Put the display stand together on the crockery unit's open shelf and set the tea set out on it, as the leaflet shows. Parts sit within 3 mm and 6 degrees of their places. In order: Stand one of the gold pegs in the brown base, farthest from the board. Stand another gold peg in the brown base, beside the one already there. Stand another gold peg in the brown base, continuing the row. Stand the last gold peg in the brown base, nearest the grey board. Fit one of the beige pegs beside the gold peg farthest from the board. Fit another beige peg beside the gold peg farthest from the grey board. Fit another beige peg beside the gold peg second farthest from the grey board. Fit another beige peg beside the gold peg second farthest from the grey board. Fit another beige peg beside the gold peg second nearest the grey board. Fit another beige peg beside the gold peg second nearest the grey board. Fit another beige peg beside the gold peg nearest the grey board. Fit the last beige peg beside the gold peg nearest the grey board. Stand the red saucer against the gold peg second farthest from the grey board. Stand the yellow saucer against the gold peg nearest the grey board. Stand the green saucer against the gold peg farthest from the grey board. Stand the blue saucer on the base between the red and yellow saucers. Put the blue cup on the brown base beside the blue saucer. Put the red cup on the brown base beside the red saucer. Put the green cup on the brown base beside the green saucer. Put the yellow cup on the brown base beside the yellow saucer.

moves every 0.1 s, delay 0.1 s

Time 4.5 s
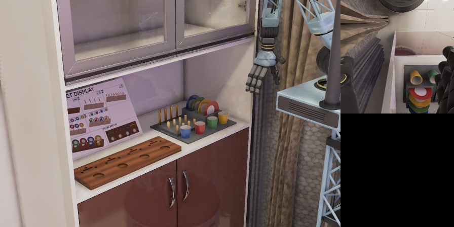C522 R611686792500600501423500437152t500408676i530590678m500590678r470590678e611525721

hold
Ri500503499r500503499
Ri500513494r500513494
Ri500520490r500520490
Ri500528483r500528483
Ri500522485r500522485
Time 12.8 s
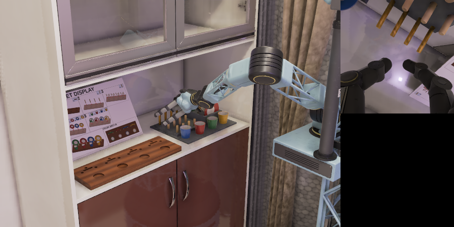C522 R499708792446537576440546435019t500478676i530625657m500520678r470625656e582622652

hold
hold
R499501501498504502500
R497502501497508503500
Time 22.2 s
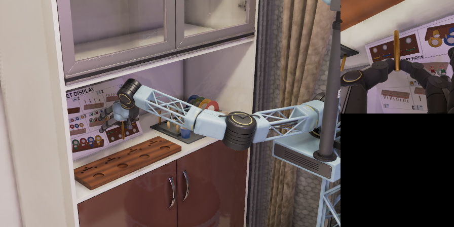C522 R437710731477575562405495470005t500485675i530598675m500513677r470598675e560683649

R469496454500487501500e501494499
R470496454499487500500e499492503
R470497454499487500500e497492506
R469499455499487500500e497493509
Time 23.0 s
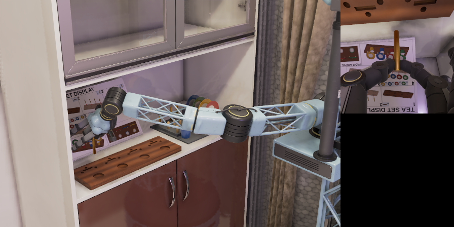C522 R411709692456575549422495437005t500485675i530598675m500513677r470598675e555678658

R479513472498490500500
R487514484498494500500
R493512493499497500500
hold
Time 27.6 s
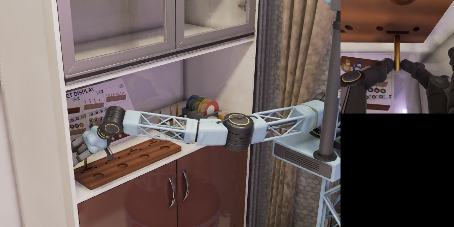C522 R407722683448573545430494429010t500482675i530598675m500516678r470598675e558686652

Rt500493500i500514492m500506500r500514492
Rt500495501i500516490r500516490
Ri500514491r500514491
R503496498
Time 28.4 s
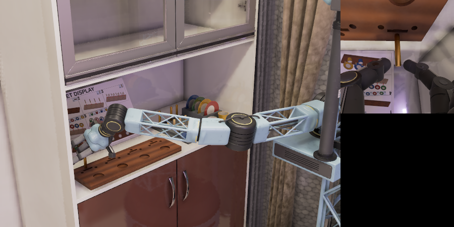C522 R410718681448573545430494429022t500476676i530619662m500522678r470619662e560684648

R520485512e515497477
R527484523499501499500e519493475
R532484533t500501500e520489475
R535487541m500499500e519488477
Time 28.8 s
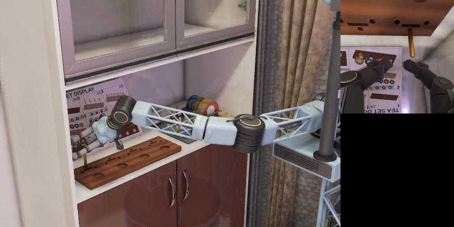C522 R420712689448573544430493429022t500476676i530624658m500522678r470624658e568681637

R535490545500500498500t500505498i500499501m500493498r500499501e515487483
R532494547t500501500i500501499m500499500r500501499e511488489
R530498549500501499500t500503499i500499500m500496499r500499500e506491494
R529501549t500499501i500501499m500503501r500501499e504490497
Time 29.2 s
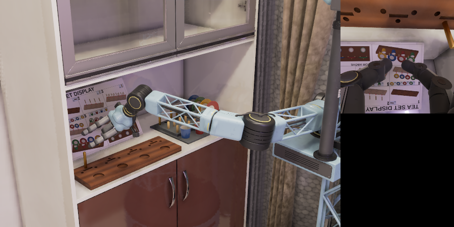C522 R434709709449574543430493429016t500479675i530623658m500518677r470623658e573675631

R529502549500501499500i500502498m500502501r500502498e503489499
R529503549i500505496r500505496e500490502
R529504549500501499500e498491504
R531504548i500502498r500502498e498488505
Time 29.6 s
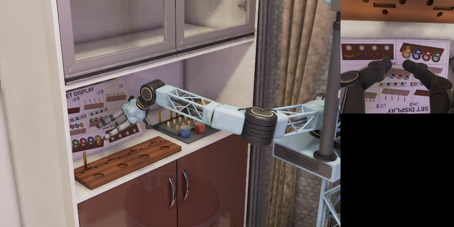C522 R446711729450575543430493429019t500478676i530624657m500520678r470624657e574670632

R532501547e499486505
R534499545e499486505
R535499544e498484507
R535499545e496483510
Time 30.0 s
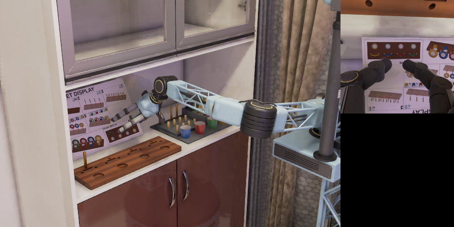C522 R460711748450575543430493429019t500478676i530625657m500520678r470625657e574664634

R535499546e494484513
R534500546500501499500e492485516
R533502546e490487518
R530505547500500499500e487490522
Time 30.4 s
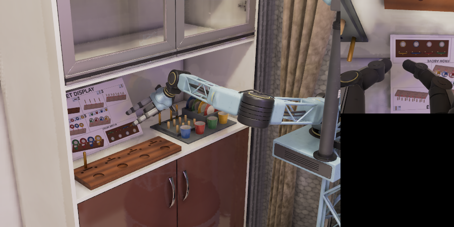C522 R476711770450575543429494429019t500478676i530625657m500520678r470625657e571657640

R527509549e484493526
R523511547500500499500e482496529
R519511542e483498528
R512511533499501499500e485501524
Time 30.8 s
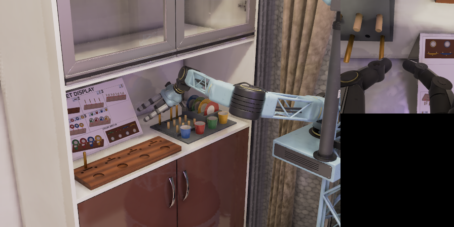C522 R484715787450576542430494429019t500478676i530625657m500520678r470625657e564654651

R506511523
R501507512
R501502504501500500500
hold
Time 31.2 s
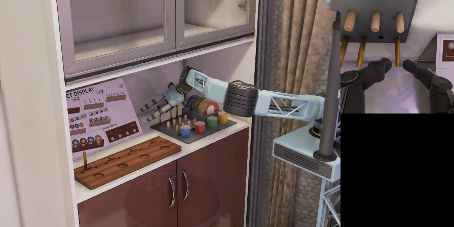C522 R486719793451576542429494429019t500478676i530625657m500520678r470625657e561655656

hold
R496504503
R493508504
R492511506
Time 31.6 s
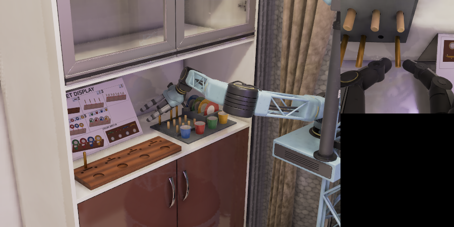C522 R484720794451576543429495429019t500478676i530625657m500520678r470625657e560656657

R494510505
R495508505
R496506503
hold
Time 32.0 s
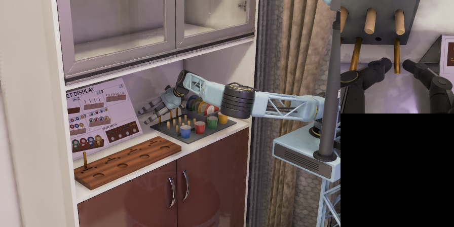C522 R482724796451576543429495429019t500478676i530625657m500520678r470625657e558658660

R500501501
Rt500502500m500499500
Rt500505500m500496500
Rt500505500
Rt500505500m500496500
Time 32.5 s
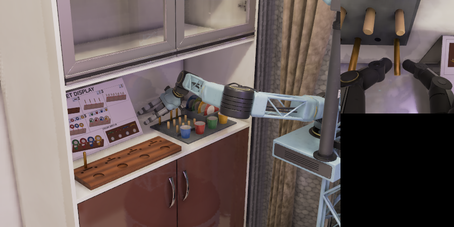C522 R482724796451576543429494429015t500480676i530625657m500518678r470625657e558659660

Rt500505500m500496500
Rt500505500m500496500
Rt500504499i500499501m500494498r500499501
Rt500511495i500495505m500482492r500495505
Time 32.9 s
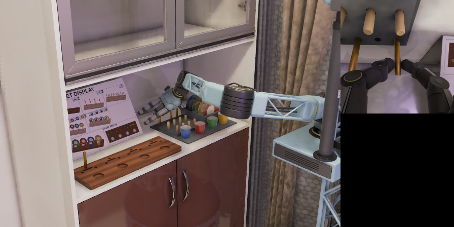C522 R482724796451576543429494429009t500484676i530625657m500516679r470625657e558659660

Rt500518491i500493506m500471485r500493506
Rt500520490i500493506m500469483r500493506
Rt500520490i500491507m500468483r500491507
Ri500493505r500493505
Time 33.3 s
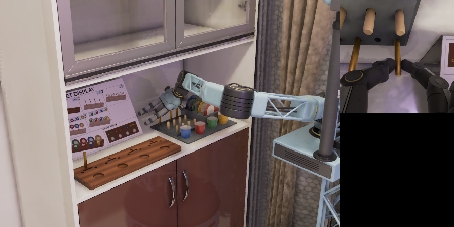C522 R482724796451576543429494429005t500486675i530616665m500515677r470616665e558659660

hold
Ri500498501r500498501
hold
R500499500
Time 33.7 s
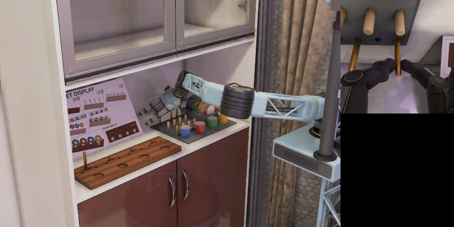C522 R482724796451576543429495429005t500486675i530605672m500515677r470605672e558659660

R500493500
R500487500e501496500
R500484499i500504497r500504497e502494499
R498483496e503494498
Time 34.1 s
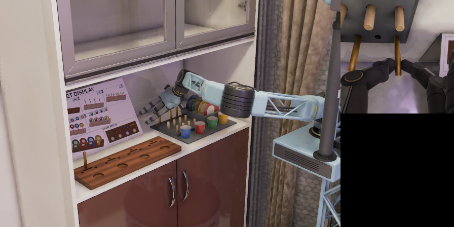C522 R482721796451576543429495429005t500486675i530604673m500515677r470604673e559657660

R493482487e506494492
R487481476e509496486
R480481466500501500500e512499479
R477484460e513503476
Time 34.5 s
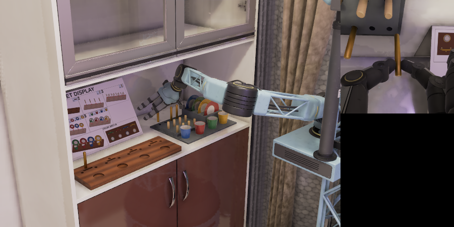C522 R478713789451576543429494429005t500486675i530602674m500515677r470602674e562655654

R475488455500501500500e512507476
R474492454500501500500e512510476
R473497454500501500500e510513479
R474501454500501500500e509515481
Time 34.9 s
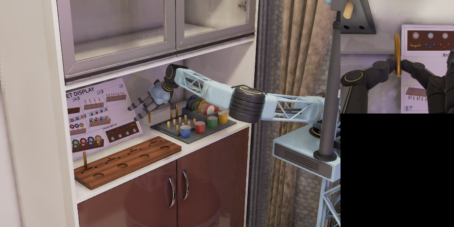C522 R467709771453576544428495431005t500486675i530602674m500515677r470602674e567659645

R474502453500501500500e509515482
R474502453500501500500e508515484
R474501454e507515486
R474500454500501501500e506514488
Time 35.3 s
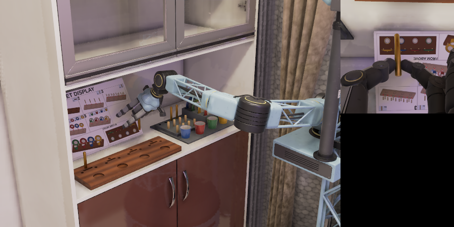C522 R456709751454577545426495432005t500486675i530602674m500515677r470602674e570666638

R474498453e504512491
R474497454e503513493
R474499454499500500500e501512496
R474501453499501500500e499513498
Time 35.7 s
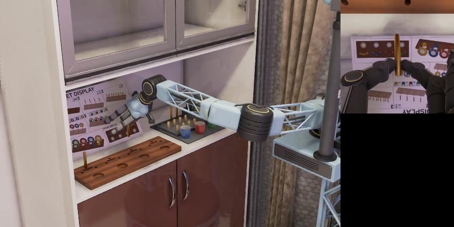C522 R445709731454576545426495433005t500486675i530602674m500515677r470602674e571672635

R474505454e499513499
R475510455500501501500e496514501
R478514461e497516501
R482516468e496514502
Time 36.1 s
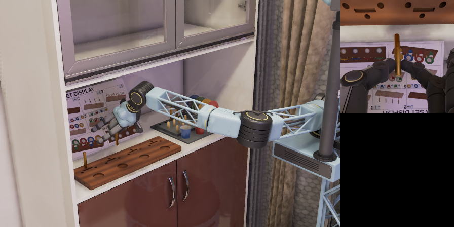C522 R434712712455576546424495435005t500486675i530602674m500515677r470602674e570678635

R488515479499500500500e496512503
R493513488e498508502
R497507495
R500503499
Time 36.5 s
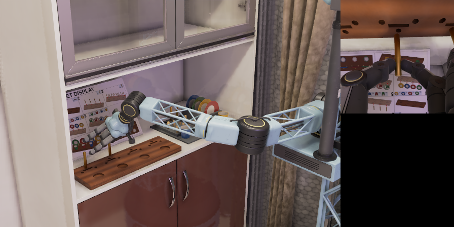C522 R429718703455577546424495436005t500486675i530602674m500515677r470602674e569682636

hold
hold
R501501501500500501500
R501503502500500502500
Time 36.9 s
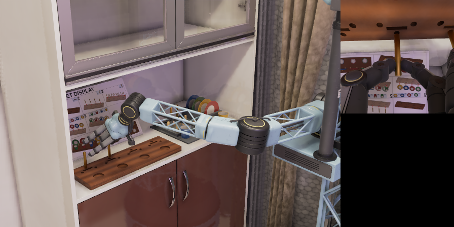C522 R429718703455577546424494435005t500486675i530602674m500515677r470602674e569682635

R501504502
R500505501
R500505500
R500506500
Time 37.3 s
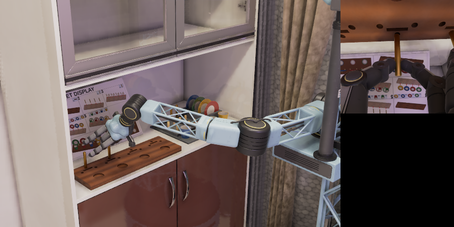C522 R429721704454576546424493435005t500486675i530602674m500515677r470602674e570683635

R500505500501500501500
R500506500
R500506500501500501500
R501505501
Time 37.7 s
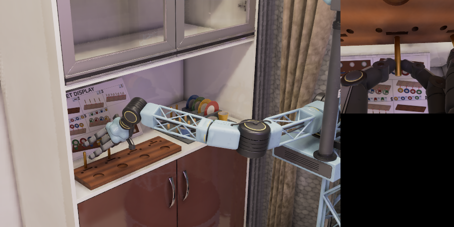C522 R429723704453575547424493435005t500486675i530602674m500515677r470602674e570685634

R501504500
hold
hold
hold
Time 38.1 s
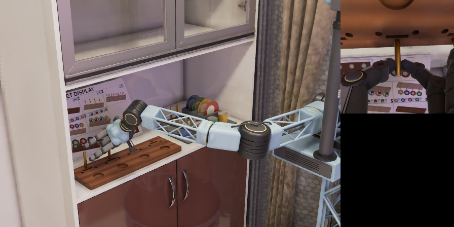C522 R429724704453575547424493435005t500486675i530602674m500515677r470602674e570686634

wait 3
R500501500
hold
hold
Rt500515493i500505497m500475488r500505497
Rt500505498i500502499m500491497r500502499
Rt500499500i500501500m500500501r500501500
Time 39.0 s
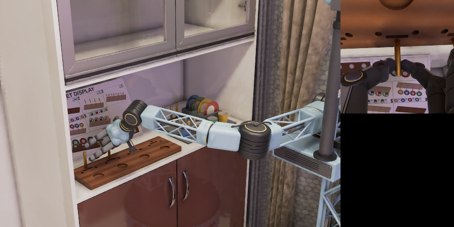C522 R429724704453575547424493435006t500485675i530603674m500515678r470603674e570686634

Ri500499500m500501500r500499500
Rt500499500
Rm500500499
Rt500496500i500505497m500502499r500505497
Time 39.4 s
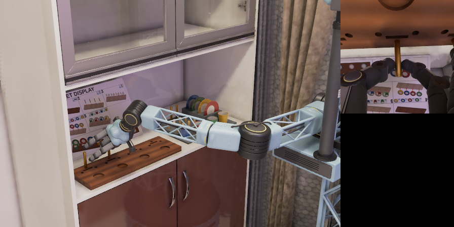C522 R429725704453575547424493435010t500484675i530601674m500517678r470601674e570686634

Rt500493500i500511493m500505500r500511493
Rt500492500i500515490m500506500r500515490
Rt500495500i500515490m500503500r500515490
R501498500t500498500i500512490r500512490
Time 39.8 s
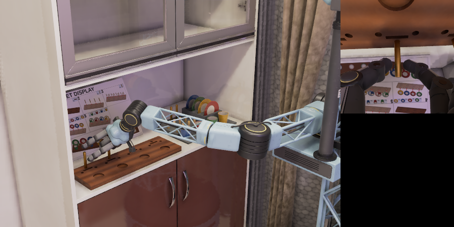C522 R429725704453575547424493435022t500477676i530616665m500522678r470616665e570686634

R503494497i500508493m500499500r500508493
R506489494e504497495
R508486493e506497493
R509485495500501500500
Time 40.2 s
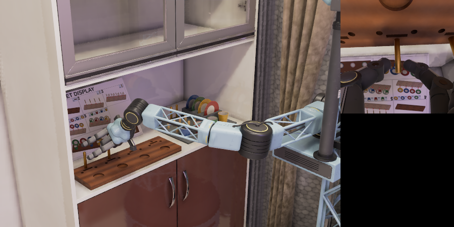C522 R431721702453575547424493435021t500477676i530619662m500521678r470619662e572685632

R513483502499504500500i500505496r500505496
R519482511499507499500
R524481524499510498500i500505496r500505496e501493500
R527483535500513498500t500501500e498496503
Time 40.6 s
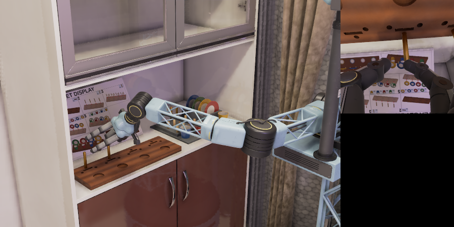C522 R438714706458576550419493442021t500477676i530624658m500521678r470624658e574681630

R529487543500514498500t500502499m500497499r500500499e496497505
R529490547500515498500t500501500m500500501r500501499e492498509
R529495549500514499500t500502499i500501499m500496499r500501499e492500509
R527499550500513499500t500506498i500498502m500491497r500499500e493502509
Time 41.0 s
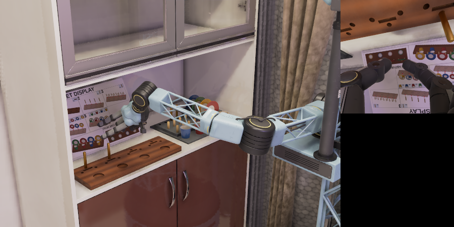C522 R451710725470576557409494460019t500478675i530623659m500520678r470622660e572680632

R528500550500512500500t500500501i500502498m500501500r500504496e491504510
R528501551500511500500t500498501m500503501e490505511
R529503549501510500500r500505496e490505511
R530503549501510500500i500503497r500505496e491504511
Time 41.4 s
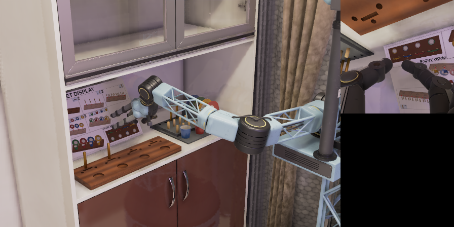C522 R463710746479577561403494475018t500478675i530622659m500519677r470621660e568681636

R531502548501511501500r500504496e491505511
R532499548501511501500r500502498e490501513
R532499547500511500500i500504496r500502498e490501514
R532498547500511500500r500504496e489502516
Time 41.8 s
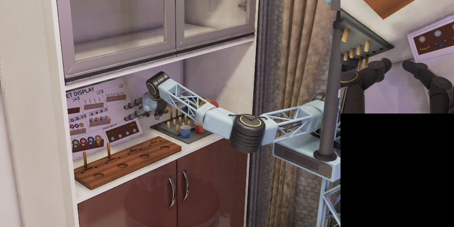C522 R476711766488576564401493490019t500477676i530622660m500520678r470622660e564682642

R532497548500513500500r500504496e486502521
R530498548500514500500e484503525
R525500548500515499500e480504533
R520504548500516499500e480506536
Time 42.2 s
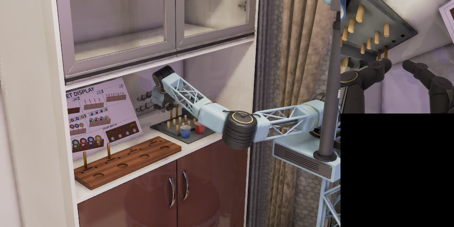C522 R490710789503576564401493513019t500477676i530622659m500520678r470622659e558683652

R513512545500514499500e480510538
R508518539500510499500e484511533
R505520527500505499500e489510523
R504515517500502500500e494509513
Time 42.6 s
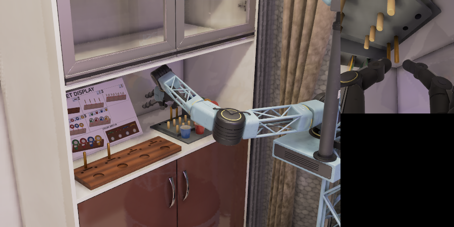C522 R493717803512577563403495525019t500477676i530622659m500520678r470622659e551687666

R502507508e497505504
hold
hold
hold
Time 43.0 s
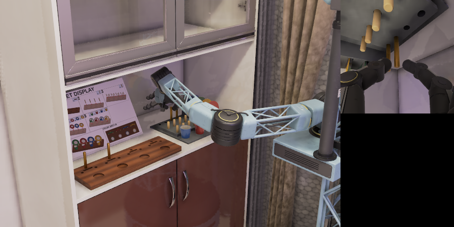C522 R494719805512577563404494526019t500477676i530622659m500520678r470622659e550688667

R501505504
R502509508
R503511510
R503510509
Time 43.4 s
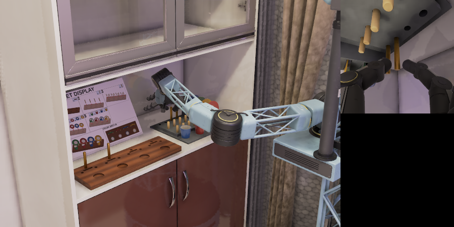C522 R495722807512577563404494526019t500477676i530622659m500520678r470622659e550689669

R502508507
R501506506
R501503503
hold
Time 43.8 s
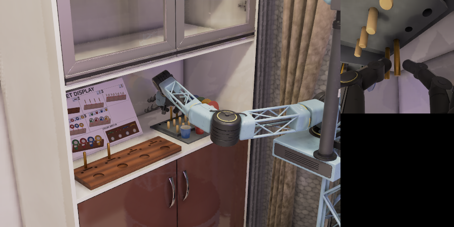C522 R495725810512577563404494526019t500477676i530622659m500520678r470622659e549690670

hold
Rt500501500i500503497m500499500r500503497
Rt500504500m500496500
hold
Rt500504500i500503497m500496500r500503497
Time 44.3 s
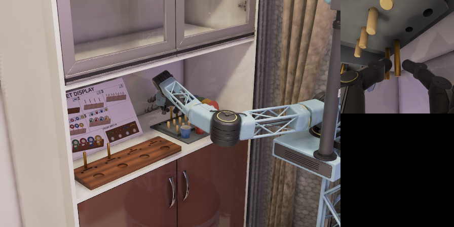C522 R495724809512577563404494526014t500480676i530621660m500517678r470621660e549690670

Rt500504500m500496500
Rt500504500m500496500
Rt500504500m500496500
Rt500506498i500503498m500490496r500502498
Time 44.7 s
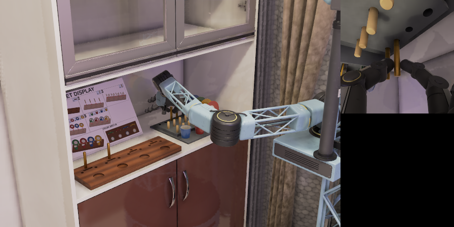C522 R495724809512577563404494526009t500483676i530621661m500515678r470621661e549690670

Rt500514494i500499501m500478489r500499501
Rt500520490i500495504m500469483r500495504
Ri500492506r500493505
Rt500520491i500492506m500469484r500492506
